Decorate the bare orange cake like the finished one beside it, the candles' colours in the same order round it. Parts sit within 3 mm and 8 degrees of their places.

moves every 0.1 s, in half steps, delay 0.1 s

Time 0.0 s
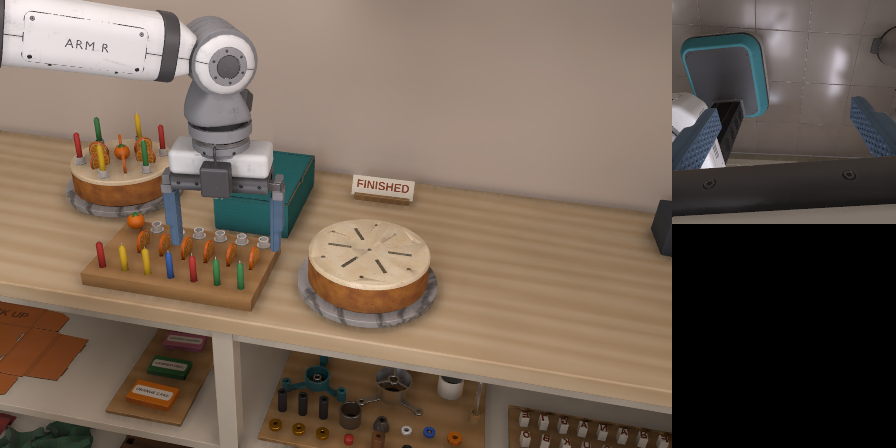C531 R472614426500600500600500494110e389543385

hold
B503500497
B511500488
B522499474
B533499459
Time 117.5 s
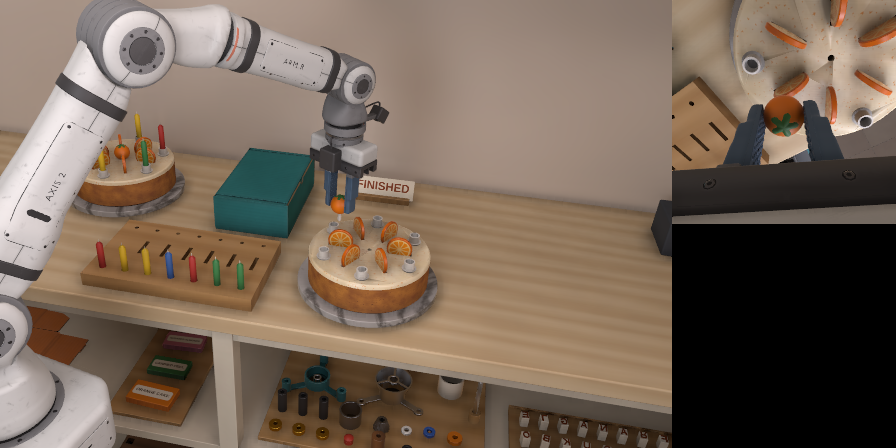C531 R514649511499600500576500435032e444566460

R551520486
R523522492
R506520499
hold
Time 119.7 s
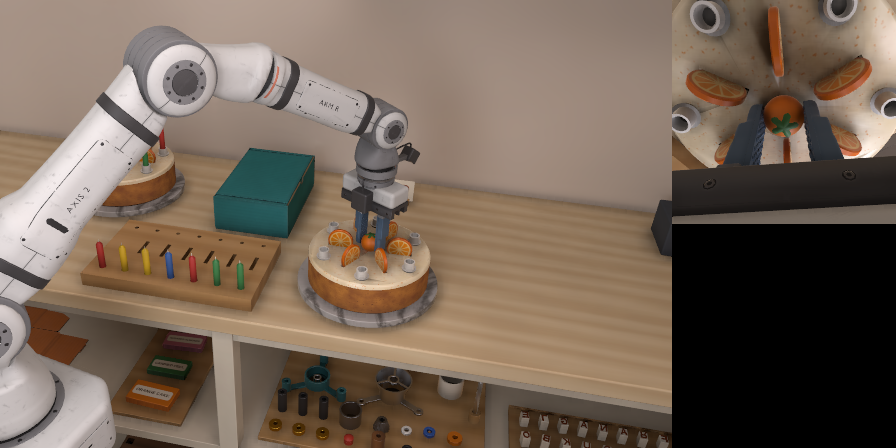C531 R523665508500600500575500433032e451572462

hold
hold
R500496500
R500482500
R500462500
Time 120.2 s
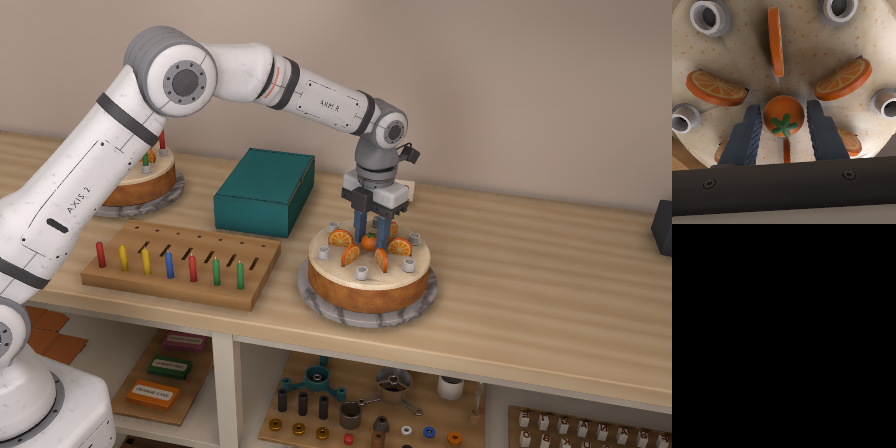C531 R523665508500600500575500433038e451572461

R498436499
R493422500501502498500
R466426495501506498500
R436442492502508497486
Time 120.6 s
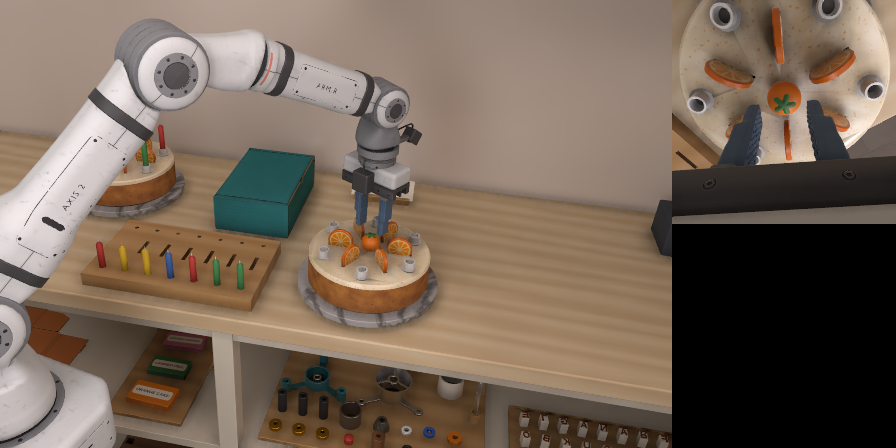C531 R522652508500600501574500433038e446567459

R410460490502508497500
R398476489504508495500
R392490487502510497500
R390498487502510497500
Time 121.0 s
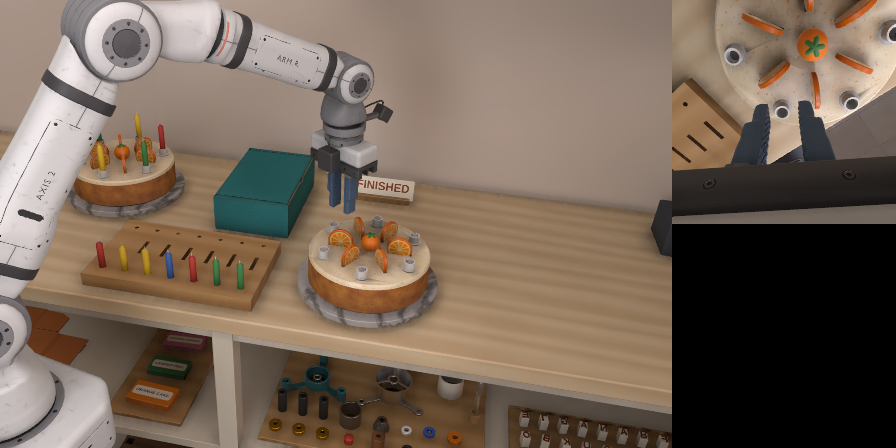C531 R505645506504600503570500428024e430555452

R390504487502510497500
R390510487504510495500
R391514486505510496500
R392516487504510498500
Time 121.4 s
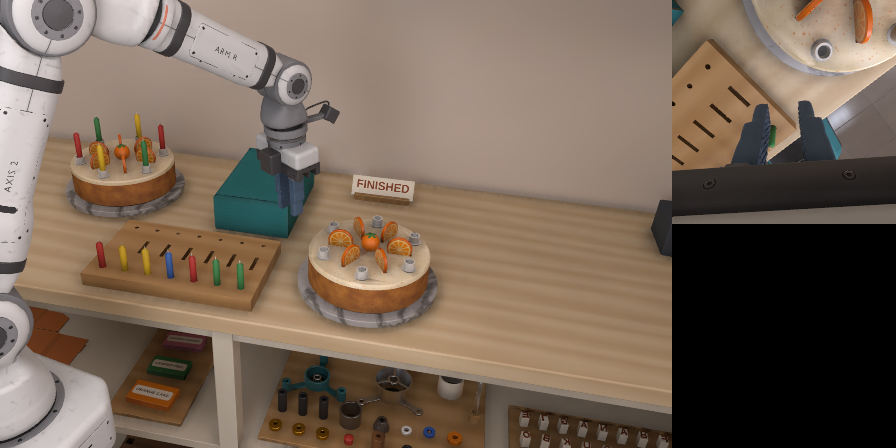C531 R482647504507600505564499423024e414547444

R394520488502510497500
R394524488502508497500
R395530486504508498500
R402536487504510498500
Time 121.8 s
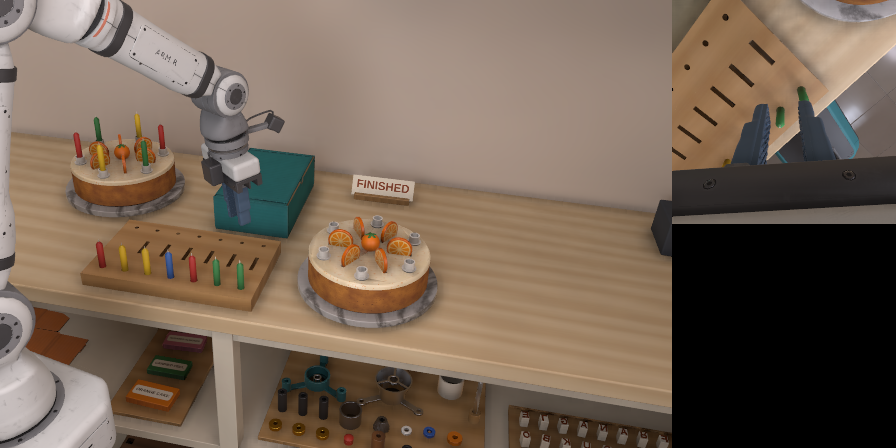C531 R461651501510599507559499420024e402544436

R420544490502508497500
R442546494502506497500
R470540497
R488530499
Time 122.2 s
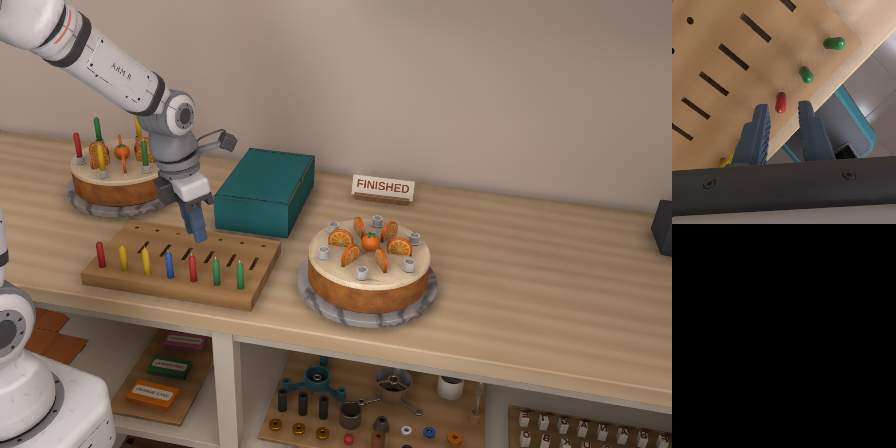C531 R446660499513599508555500416024e399543435

hold
R500504500
hold
hold
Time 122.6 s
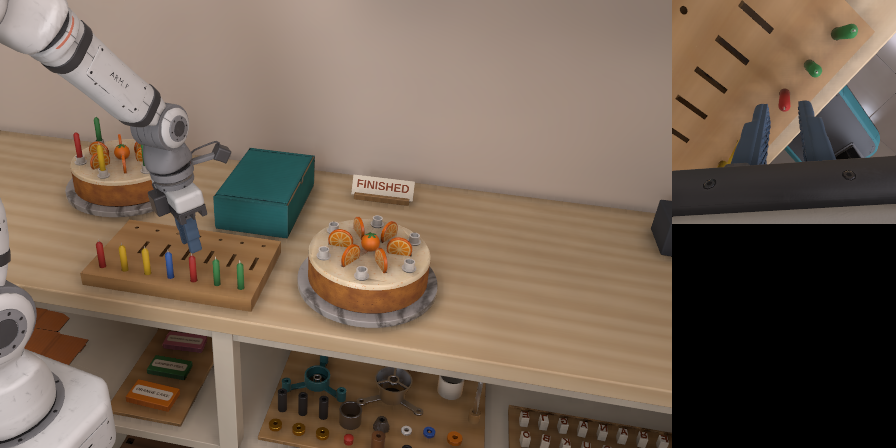C531 R445663499513599508555500416024e399543436

R502518501
R503536502
R503548500
R502546501
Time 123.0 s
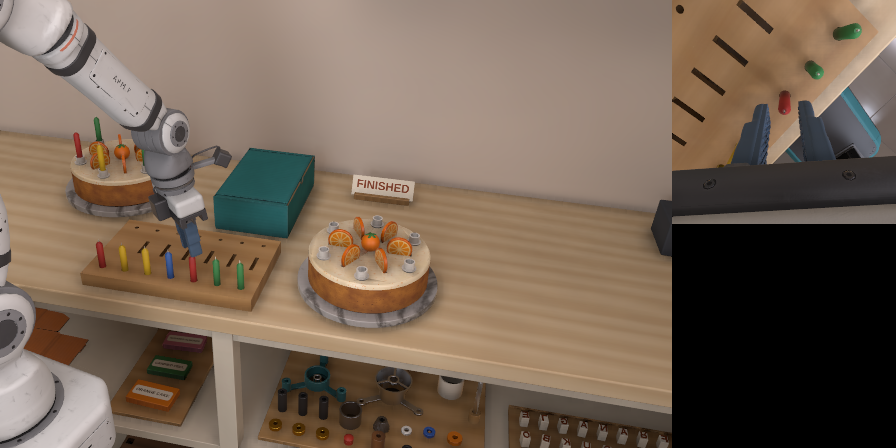C531 R446667500513599508555500416024e402544440

R500534500
R500522500
hold
hold
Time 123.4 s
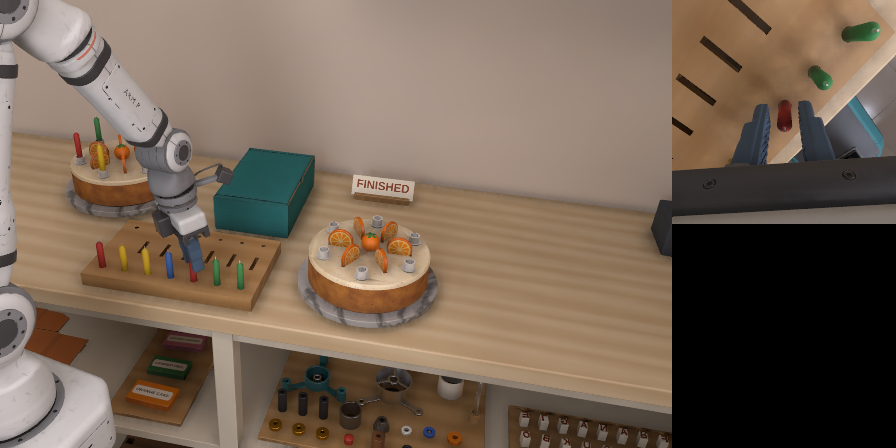C531 R446674500513599508555500416024e405545444

hold
R500500500500502500476
hold
R500500500500500500500
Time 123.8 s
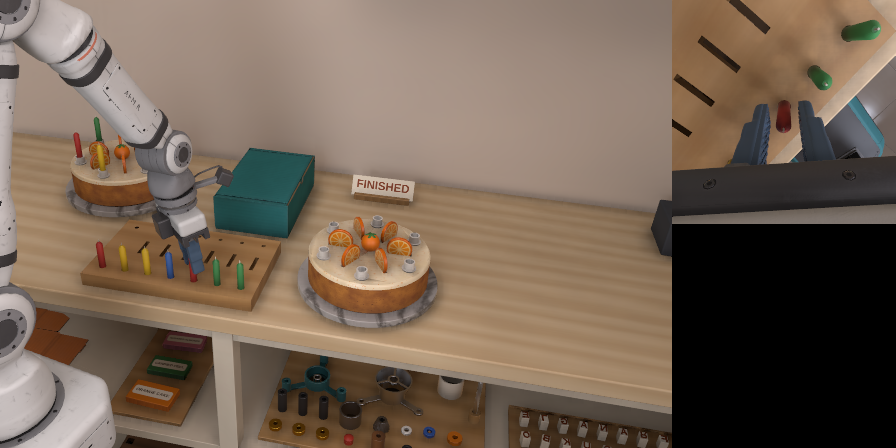C531 R446674500513599508554500416018e405545444

hold
hold
hold
R500488500
R500468500
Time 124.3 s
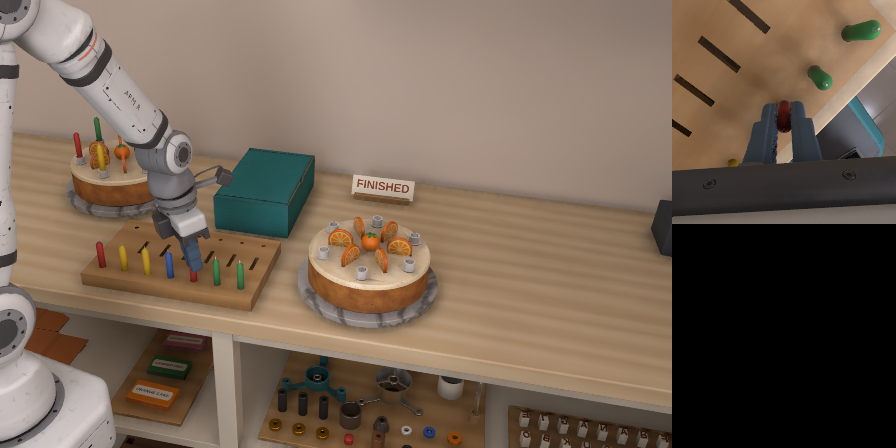C531 R446674500513599508555500416011e404545444

R504438501
R510410503
R531398506
R556404509
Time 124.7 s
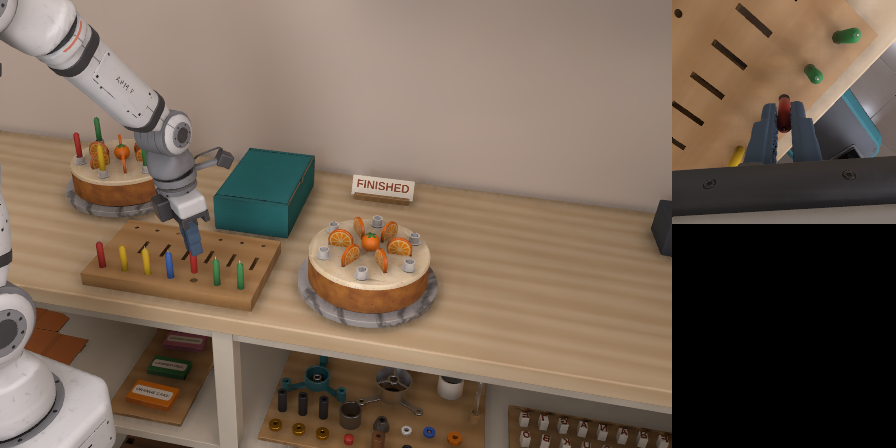C531 R447660500513599509555500416011e399543434

R582422514
R600440517
R610454517
R614466518
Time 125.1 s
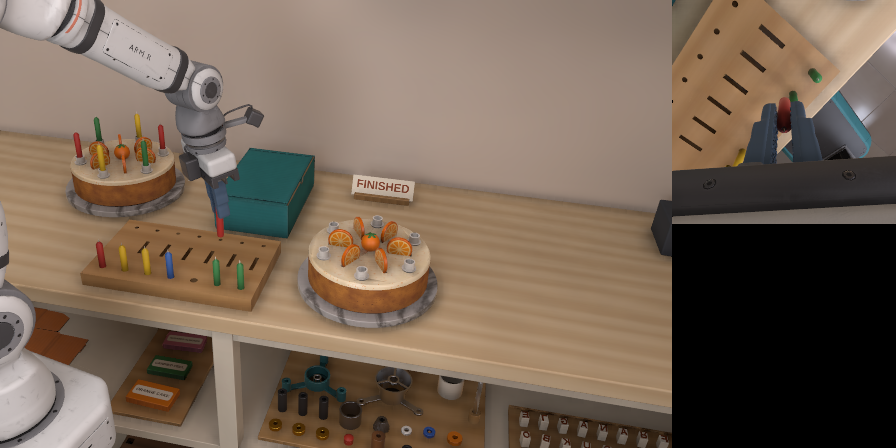C531 R464645503512599508555500416011e404544437

R616474519
R617482520
R618486519
R618492519
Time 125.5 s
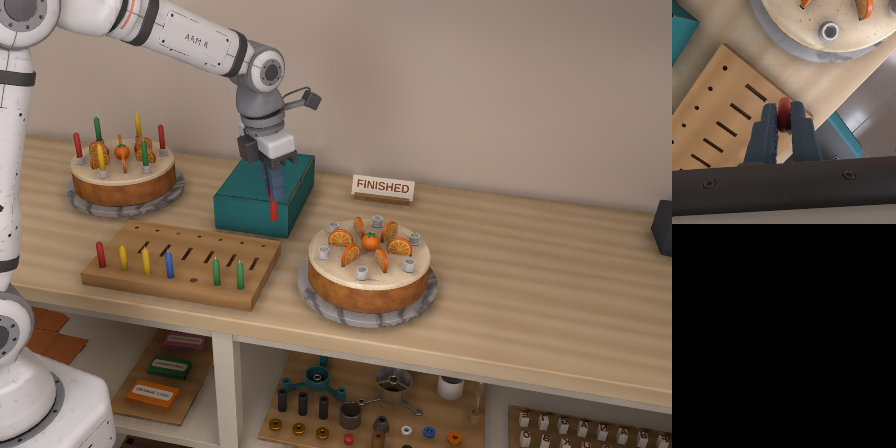C531 R487639506512599508555500416011e417548445

R618496519
R620500520
R620504520
R618506519
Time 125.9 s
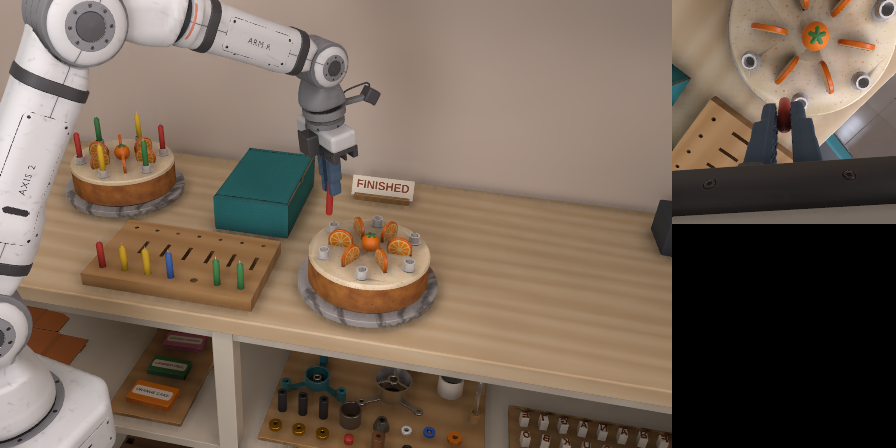C531 R511639510512599508555500416011e434558454

R616510519
R616514519
R604520518
R588524513
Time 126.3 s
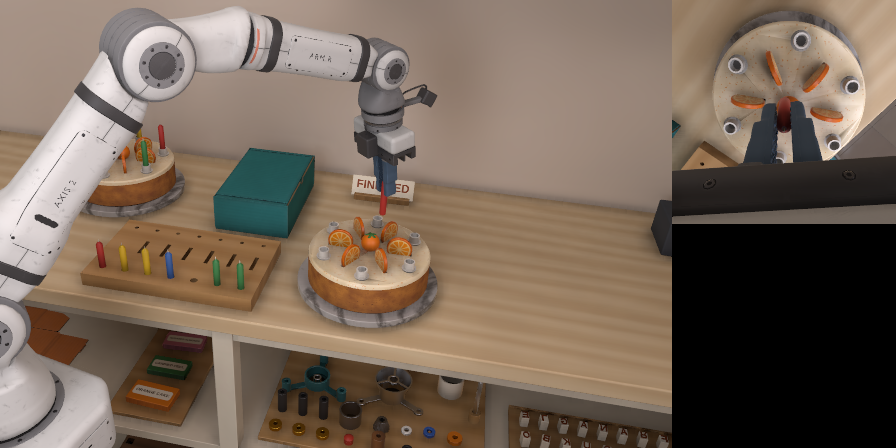C531 R535641514512599508555500416011e452573461

R558524509
R529526504
R508520503
R500510500
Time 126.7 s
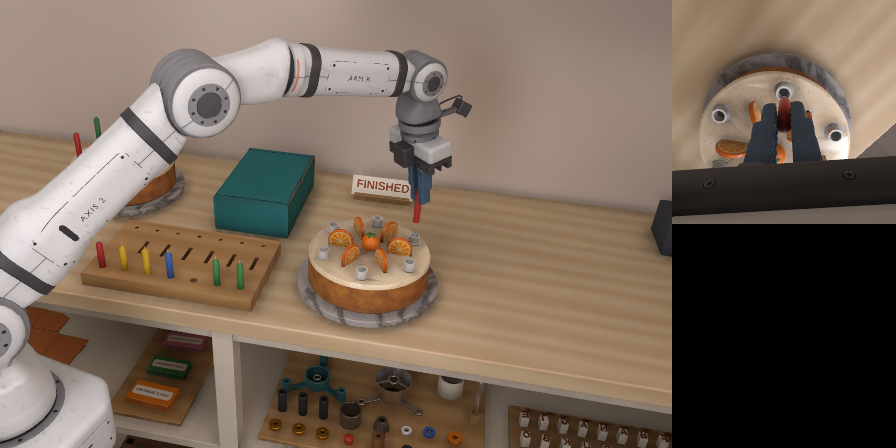C531 R545646515513599508555500416011e458581463

R498502499
hold
hold
R499510502
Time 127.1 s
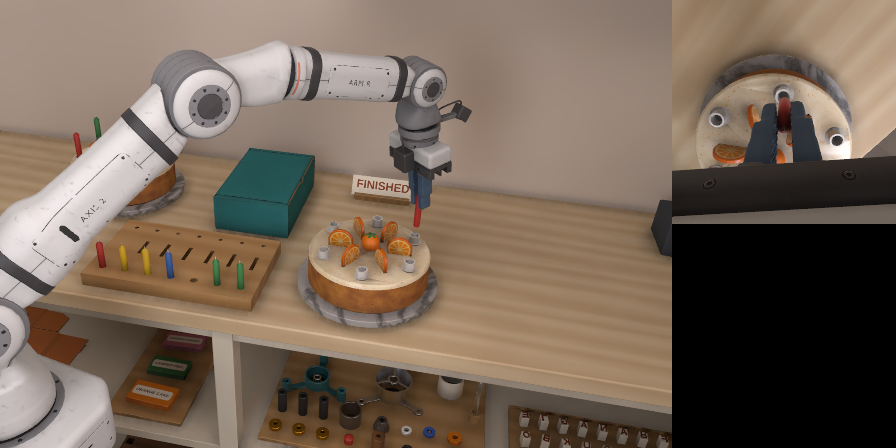C531 R545647515513599508555500416011e458580463

R499520502
R499524502
R499520502
R500518500
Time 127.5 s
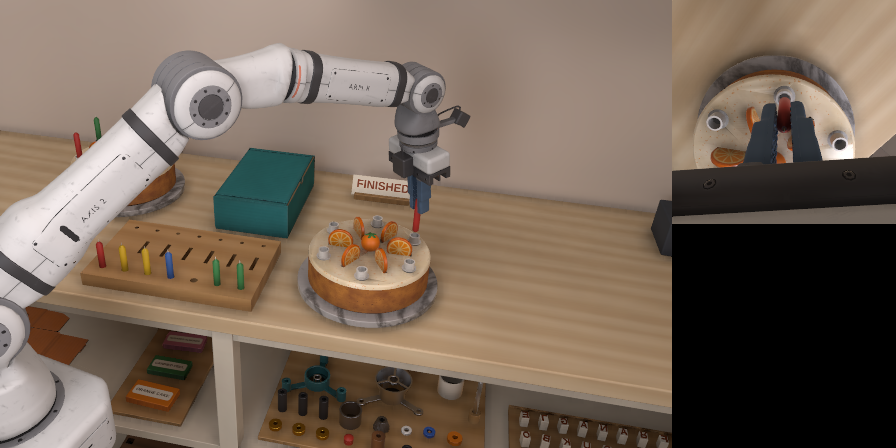C531 R545651516513599508555500416011e458581464

R500516500
R500514500
R500512500
R500510500
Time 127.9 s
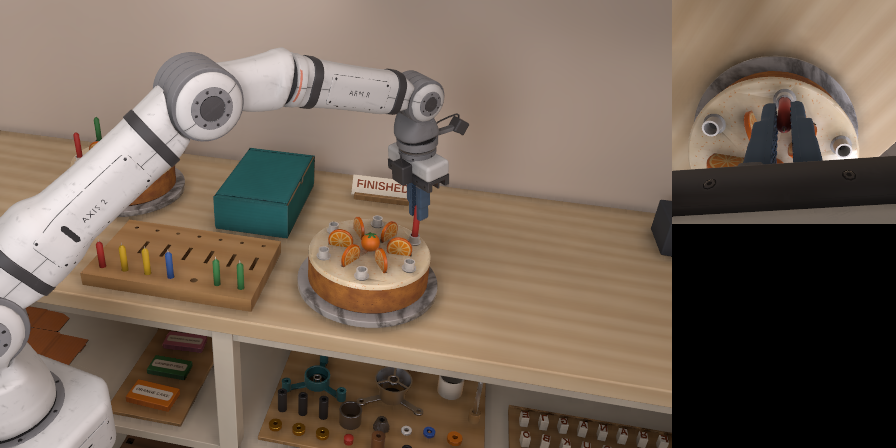C531 R545654516513599508555500416011e459582464

hold
R498502499
hold
R500500500
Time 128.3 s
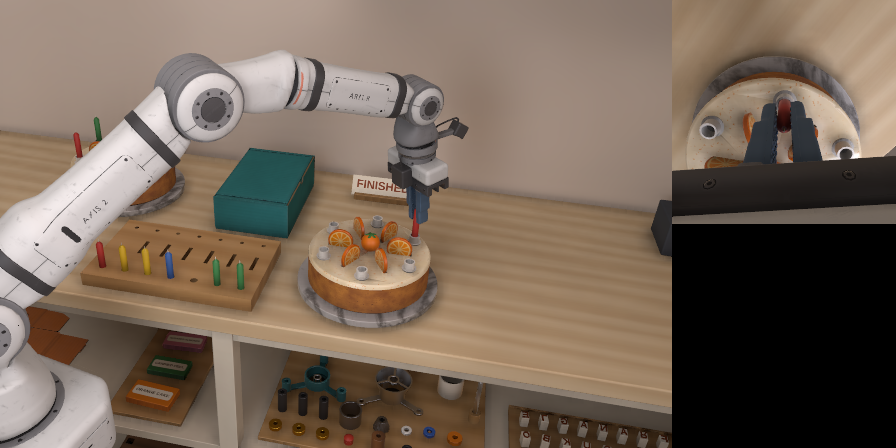C531 R545655516513599508555500416011e459582464

hold
hold
R500500500500500500513
hold
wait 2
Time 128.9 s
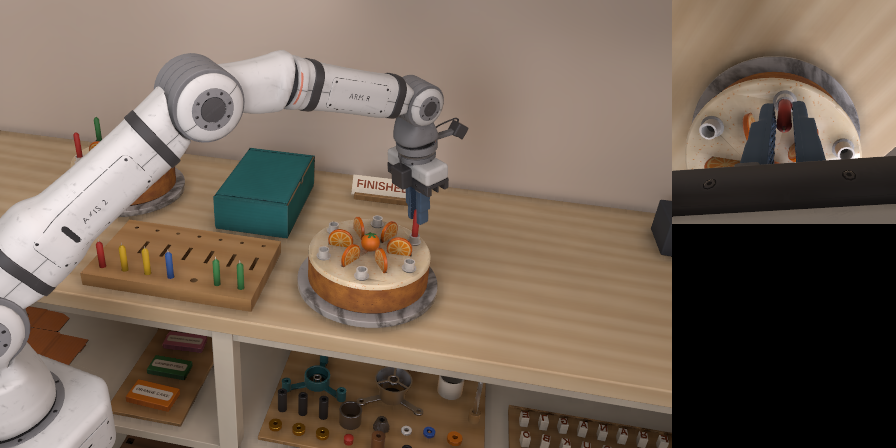C531 R545655516513599508555500416023e459582464

hold
hold
R498488499
R500472500
R500452500
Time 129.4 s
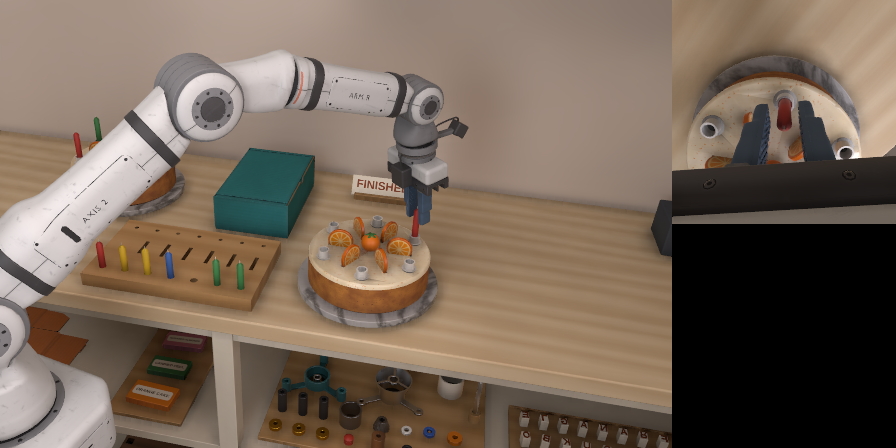C531 R545653516513599508555500416024e458581464

R500438500
R484442495499498502500
R455462486499496502500
R424484478498494503500
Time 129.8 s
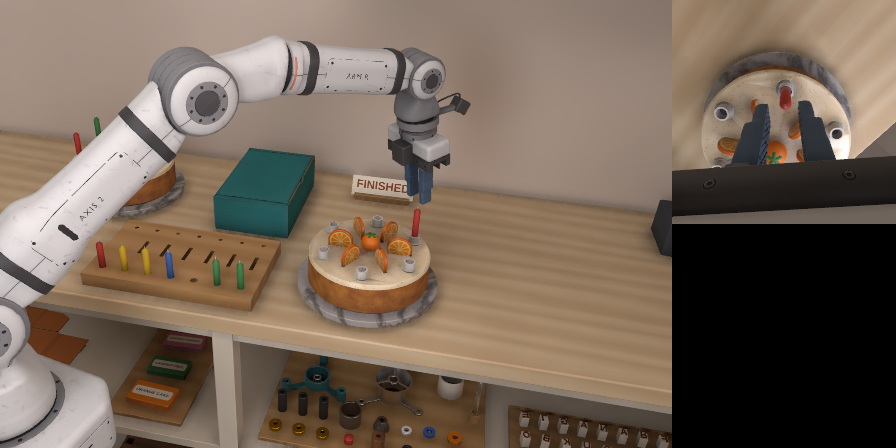C531 R541643515512599508556500417024e455577462

R400496473496492505500
R392504471496490505500
R390510470496488505500
R390512470496490505500
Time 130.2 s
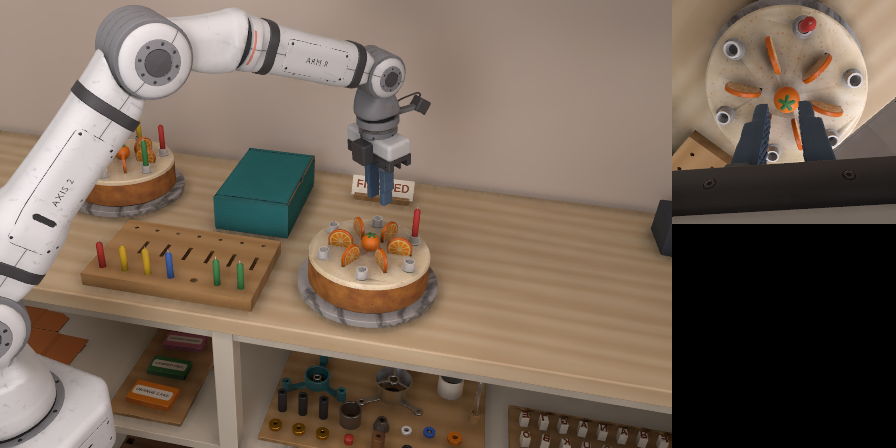C531 R521643509509599506561499421024e440562456

R390516470495490506500
R390518470495490506500
R391520468496490505500
R390522470496490505500
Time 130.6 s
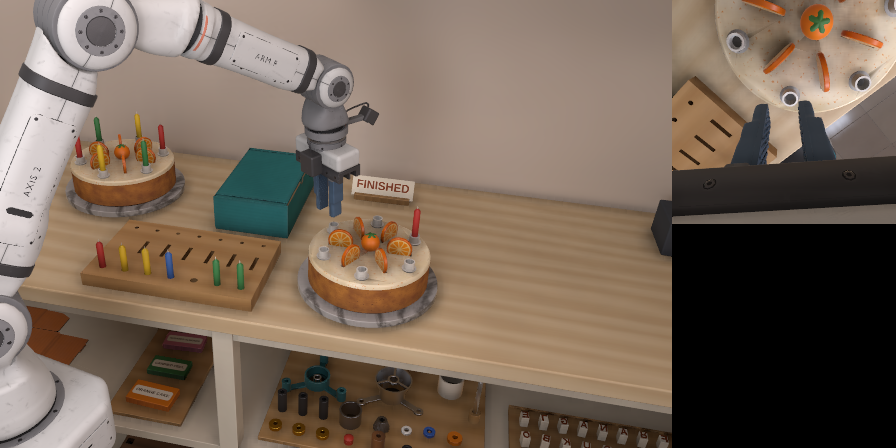C531 R499647503506600504566499425024e427553450

R392524471495490506500
R394530471495490506500
R397534470496490505500
R408540473496490505500
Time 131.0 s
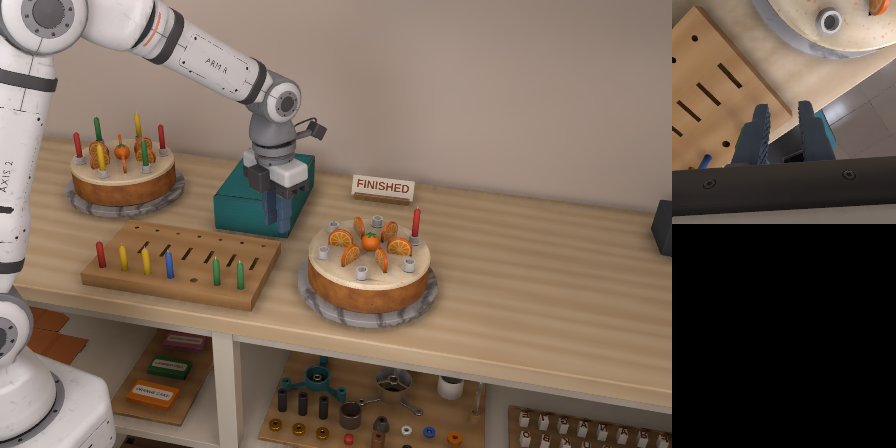C531 R477653497503600502572499430024e415548444

R427544480496492505500
R454544488
R479536494499498502500
R494522498
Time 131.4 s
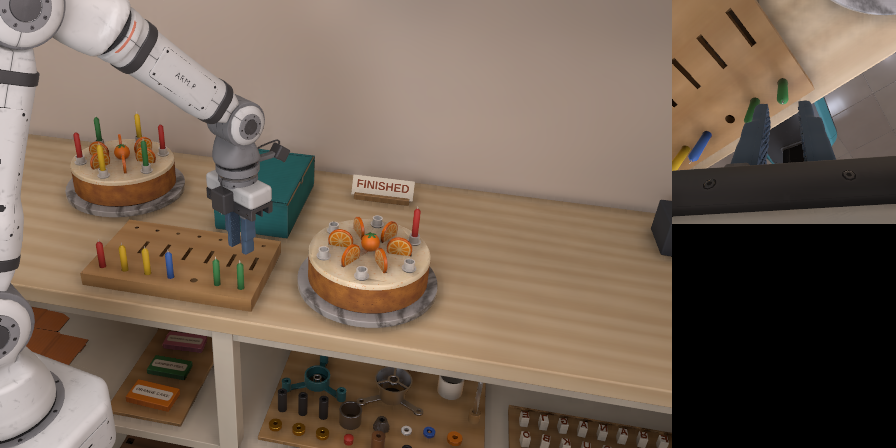C531 R466662495501600500574500433024e413547444

R500510500
hold
hold
hold
R503516500
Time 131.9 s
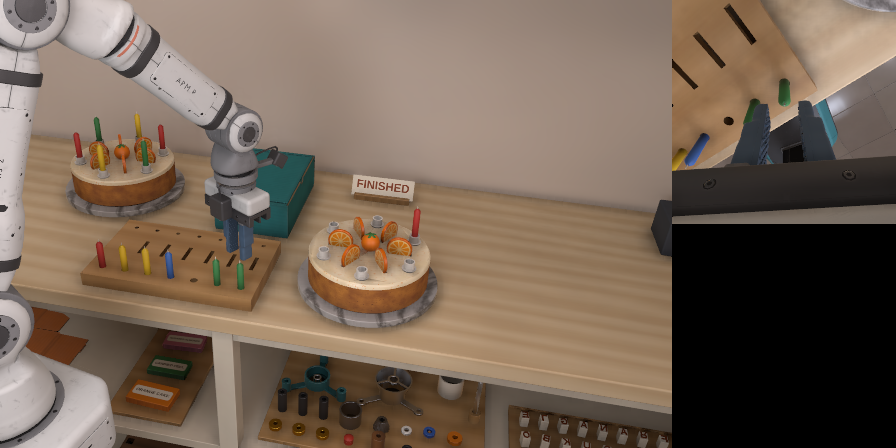C531 R466663495501600500574500433024e413547444

R501534498
R501548498
R500546500
R498534499
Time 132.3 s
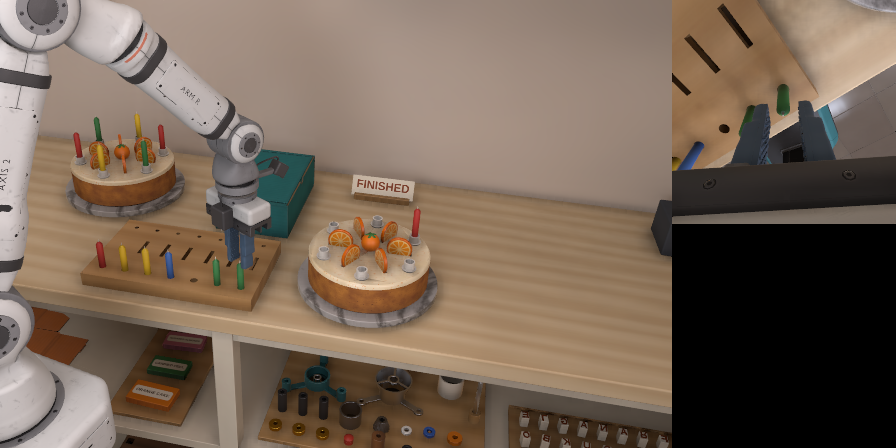C531 R467670494500600500574500433024e417549448

R500520500
R500508500
hold
hold
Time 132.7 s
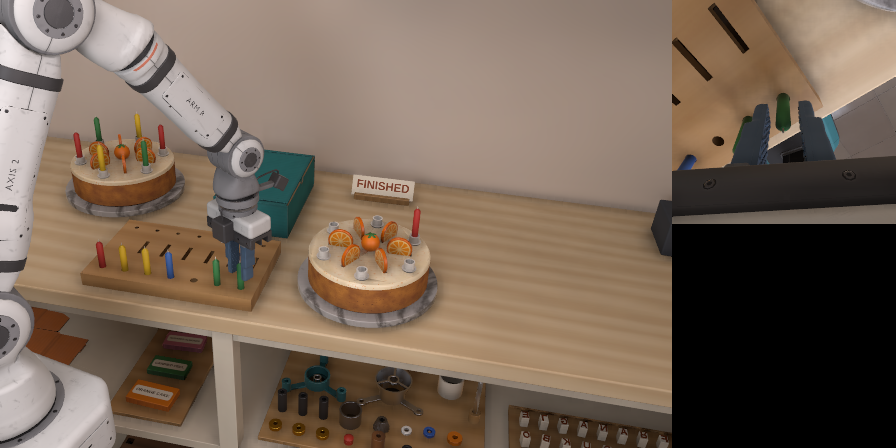C531 R467674494500600500574500433024e418550449

R500500500500500500476
hold
hold
hold
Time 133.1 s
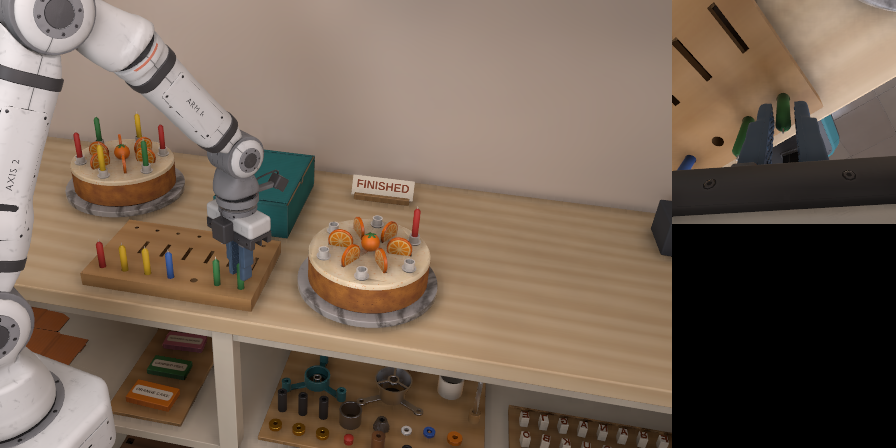C531 R467674494500600500574500433012e419550449

R500496500
R500480500
R503460500
R511430498
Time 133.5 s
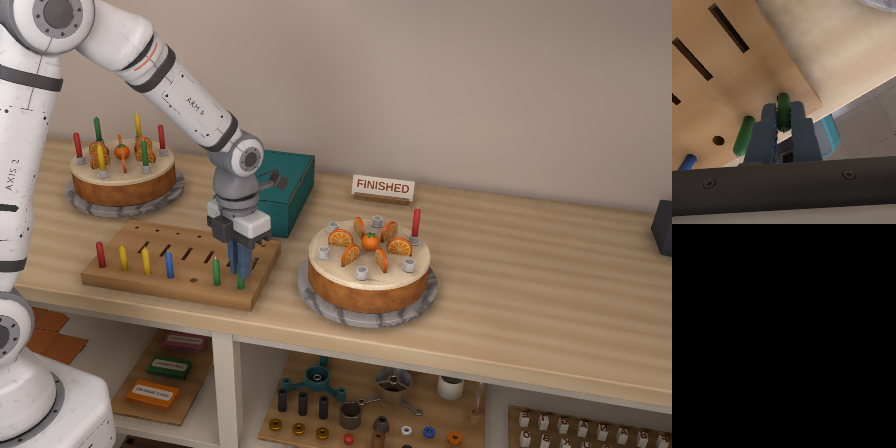C531 R467671495500600500574500433011e417549447

R526410499
R551410498
R576426499
R596442499
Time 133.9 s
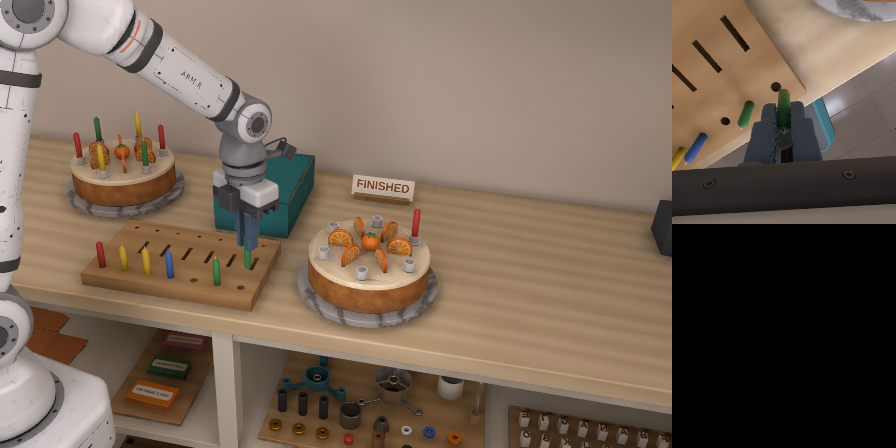C531 R474655494501600500574500433011e415547443

R603454500
R606464499500500500500
R610472500
R613478500
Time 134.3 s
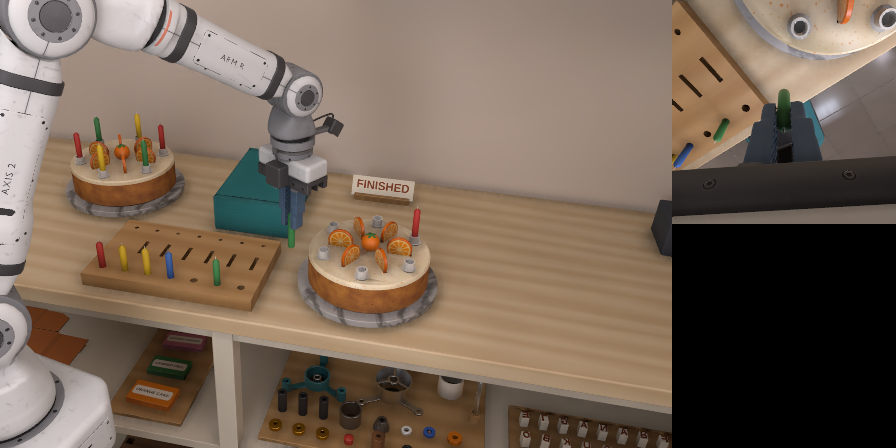C531 R494646494500600500574500433011e426551446

R613484500
R611488498
R611492498
R610498500
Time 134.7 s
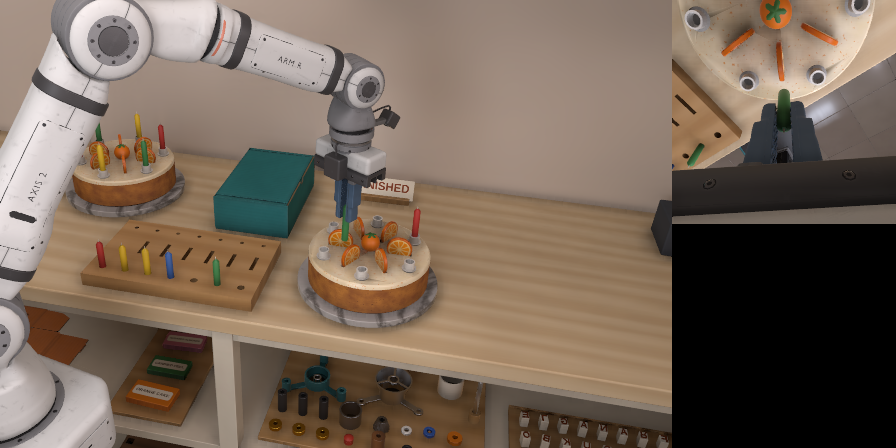C531 R517642494500600500574500433011e441560450

R606504499
R588512499
R566518499
R536522499
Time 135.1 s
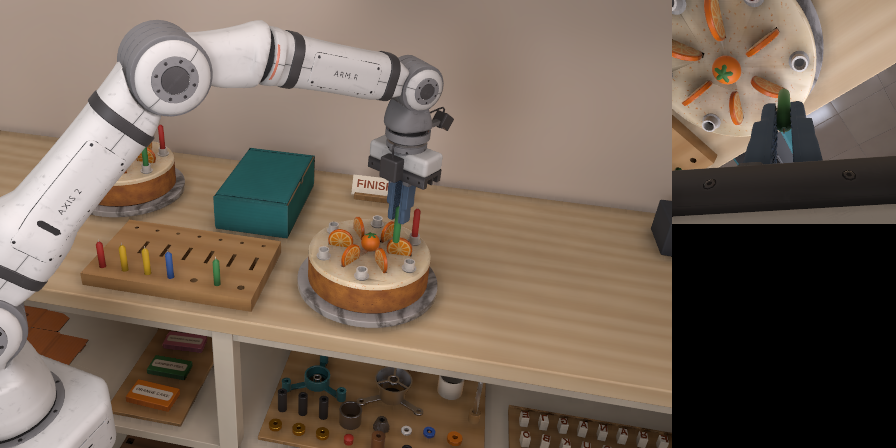C531 R536643493500600500574500433011e455572454

R513524500
hold
hold
hold
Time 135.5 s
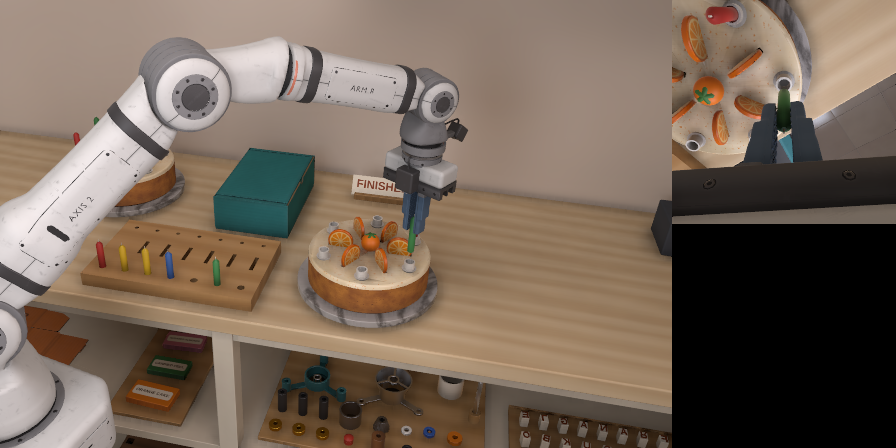C531 R539647493500600500574500433011e456574454

R500500500
hold
R502506501
R502518501
R502526501
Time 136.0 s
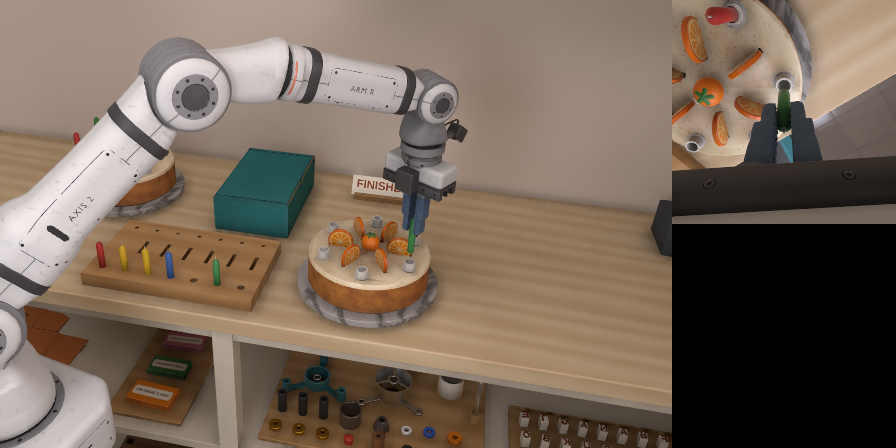C531 R540649494500600500574500433011e457574454

R502524501
R500518500
R500516500
R500516500
